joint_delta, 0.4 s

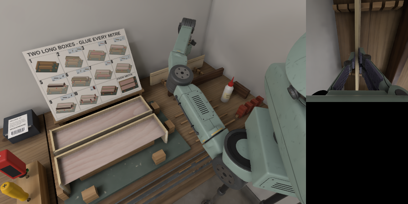R joints 41 107 89 50 83 96 43, 504 -630 94, 9 -9 -99, -70 70 -13, 8. Torso joints 598. Base. Camera 414 300 693, 19 -67 -71, -96 -27 -1

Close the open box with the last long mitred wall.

R498505498502500501499492 B500500500
